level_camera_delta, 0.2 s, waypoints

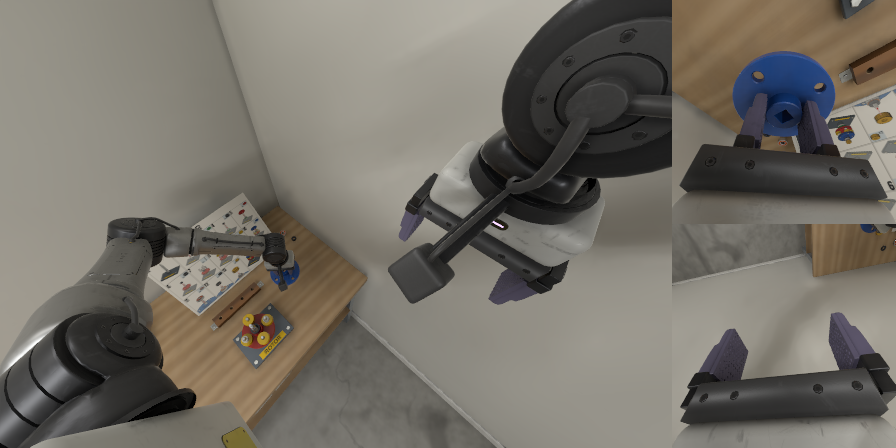R 126 218 110, 0 100 0, -74 0 67, 94. L -196 816 338, 0 100 0, -100 0 -8, 38. Base. Camera 960, 0 83 55, 100 0 0

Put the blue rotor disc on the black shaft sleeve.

R500500500500500500500 L476471459500501500494 B500500500
